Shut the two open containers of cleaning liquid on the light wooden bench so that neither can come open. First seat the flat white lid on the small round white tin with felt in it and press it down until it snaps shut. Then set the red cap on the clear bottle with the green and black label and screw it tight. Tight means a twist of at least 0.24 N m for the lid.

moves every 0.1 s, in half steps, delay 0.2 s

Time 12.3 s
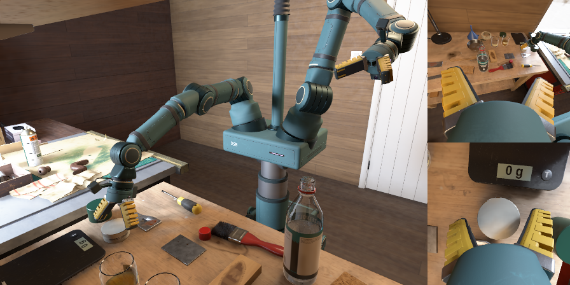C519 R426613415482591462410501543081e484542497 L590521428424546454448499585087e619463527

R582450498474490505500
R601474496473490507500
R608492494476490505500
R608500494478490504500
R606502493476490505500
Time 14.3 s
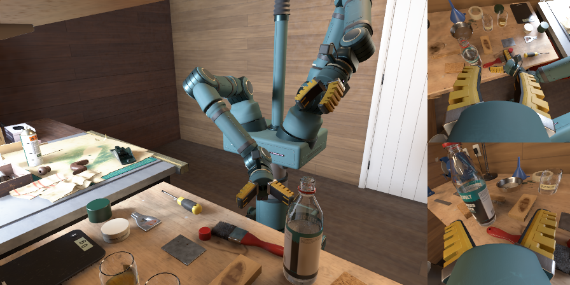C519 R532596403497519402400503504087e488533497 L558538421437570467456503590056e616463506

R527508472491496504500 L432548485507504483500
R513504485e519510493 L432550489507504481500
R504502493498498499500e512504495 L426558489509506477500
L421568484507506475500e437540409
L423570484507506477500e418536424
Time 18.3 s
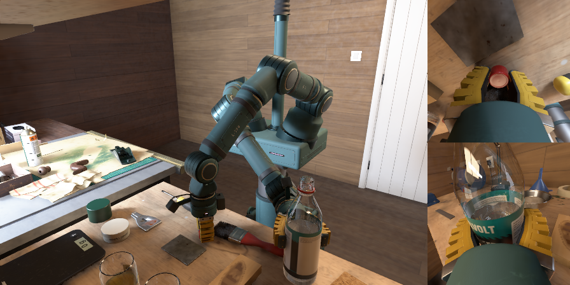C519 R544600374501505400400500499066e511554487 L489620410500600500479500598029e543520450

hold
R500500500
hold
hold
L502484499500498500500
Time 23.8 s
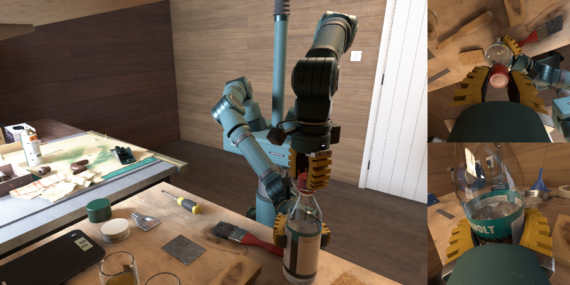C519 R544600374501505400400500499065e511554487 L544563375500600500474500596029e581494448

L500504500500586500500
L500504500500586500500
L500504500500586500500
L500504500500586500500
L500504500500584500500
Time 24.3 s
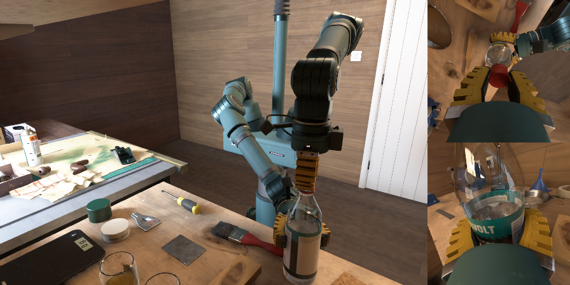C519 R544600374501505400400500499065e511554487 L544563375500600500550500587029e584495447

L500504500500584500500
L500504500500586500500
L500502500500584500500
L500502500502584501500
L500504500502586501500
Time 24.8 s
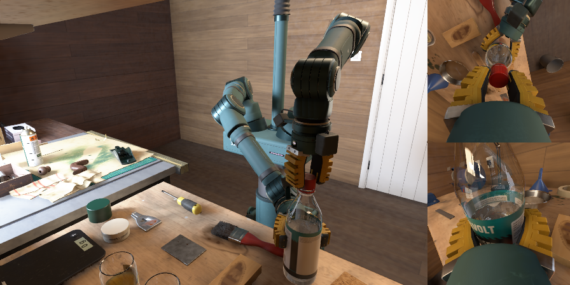C519 R544600374501505400400500499065e511554487 L544563375500600500597500524029e587496446

L500502500500586500500
L499502502500586500500
L500504500502584501500
L500504500502584501500
L500502500502584501500
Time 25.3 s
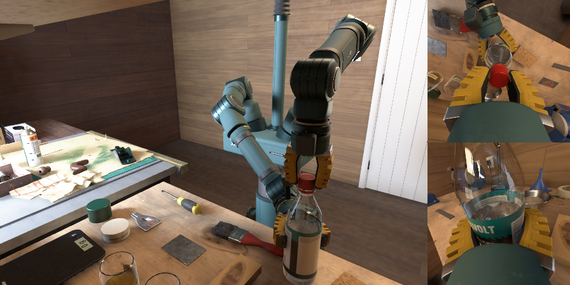C519 R544600374501505400400500499065e511554487 L544563375500600500585499447029e590498444

L499502502500582500500
L500502500500584500500
L500502500502584501500
L500502500502584501500
L499502502500584500500
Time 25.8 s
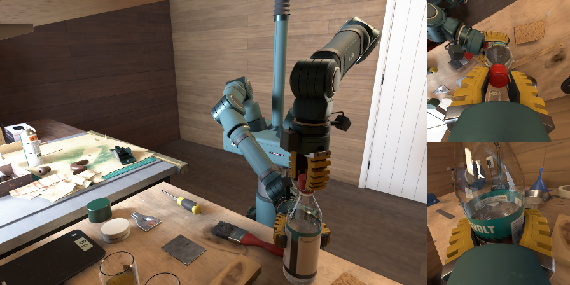C519 R544600374501505400400500499065e511554487 L544564375500600500520500402029e592500443

L500502500500584500500
L500504500502584501500
L500504500502582501500
L500502500500576500500
L500502500500566500500
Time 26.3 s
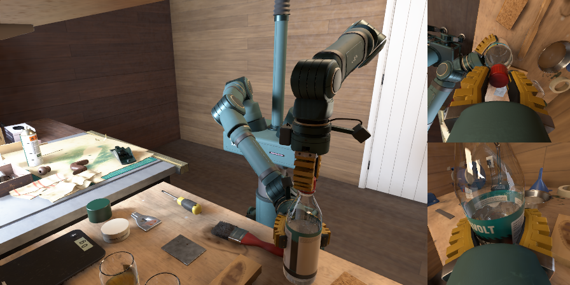C519 R544600374501505400400500499065e511554487 L544564375500600500443500418029e595502441

L500504500500552500500
L500504500500538500500
L500504500501526498500
hold
hold
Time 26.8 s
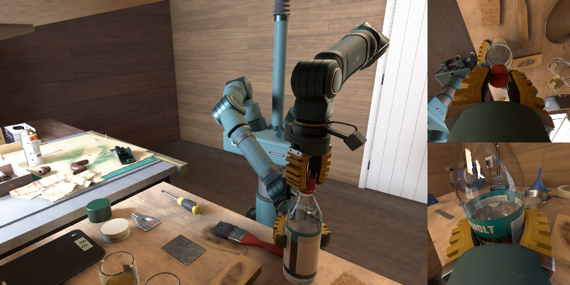C519 R544600374500505400400500500065e511554487 L544564375500600500411499454029e596503440

L500500500500500500500
hold
hold
hold
L500500500500500500525
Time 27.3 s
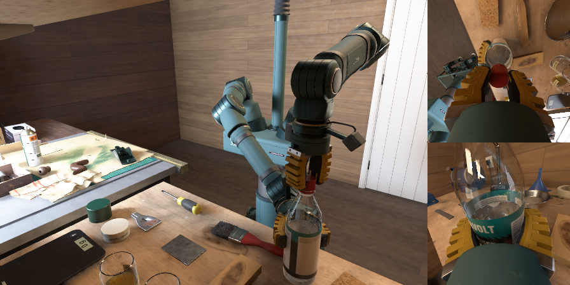C519 R544600374500505400400500500065e511554487 L544564375500600500410500456029e597504440

hold
hold
hold
hold
L498498501500502500500
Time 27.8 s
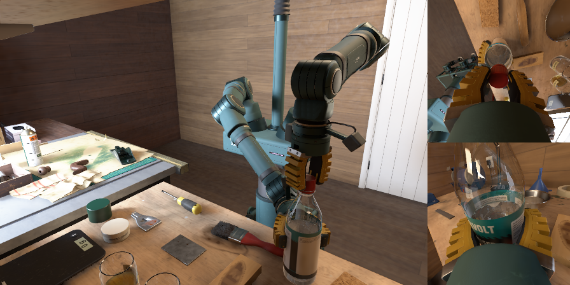C519 R544600374501505400400500499065e511554487 L544564375500600500410500456030e597504440

R502500501501500498516 L500500500500502500536
L500488500500502500500
L502472501
L504452509498500501500
L507438519493500502500
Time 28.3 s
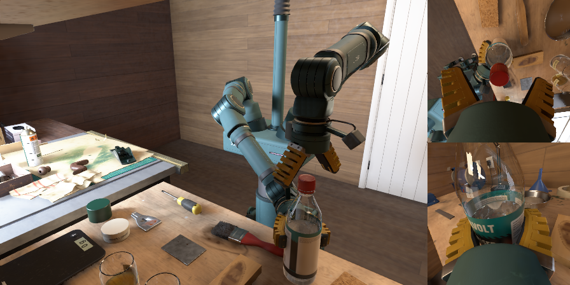C519 R544600374501505400400500499065e511554487 L544562375500600500410500457087e596503440

R499498512 L513442533484500506500
R498494529 L518452547474500509500
R497490547 L520460554472500511500
R498488564 L518466553474500511500
R498486579 L514476539479500508500
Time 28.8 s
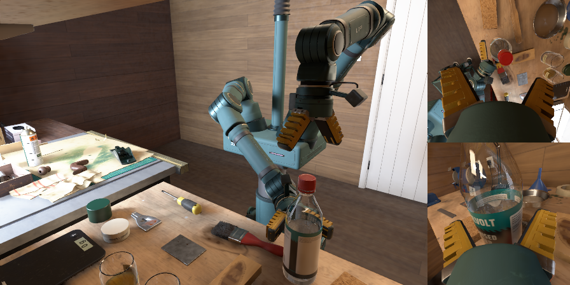C519 R544600377501505400400500499087e508552488 L547549381496599488410491458087e604490451

R497486584 L509484526486500504500
R496488578e464458517 L505492512
R499488568
R500490552 L501502498500500500500
R498494535
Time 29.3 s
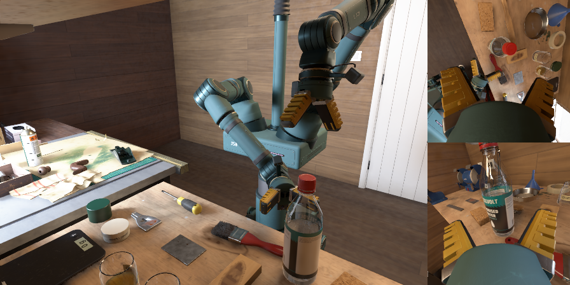C519 R544595399501505400400500499087e496540492 L550543391490595471411478460087e611478466

R499498518 L500500500
hold
hold
hold
hold
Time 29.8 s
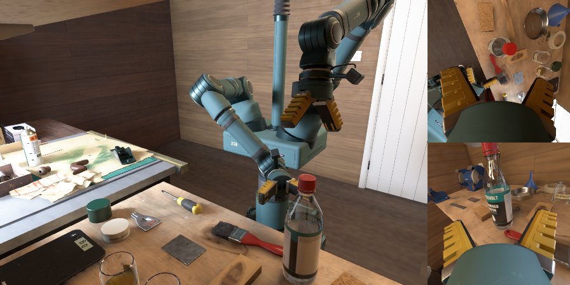C519 R544594406501505400400500499087e492537494 L550543391490595471411478460087e611478466

hold
hold
hold
hold
hold
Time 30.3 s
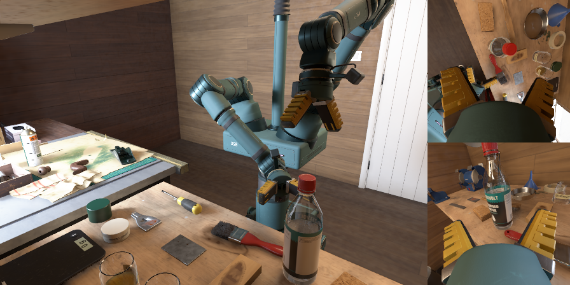C519 R544594406501505400400500499087e492537494 L550543391490595471411478460087e611478466

hold
hold
hold
hold
hold
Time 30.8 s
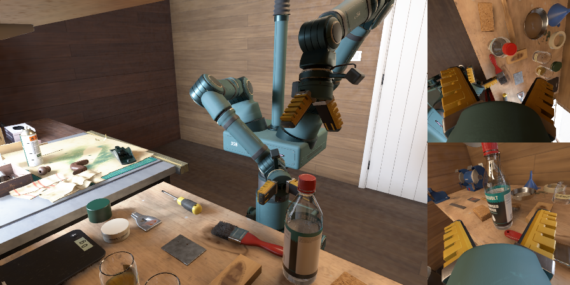C519 R544594406501505400400500499087e492537494 L550543391490595471411478460087e611478466

done
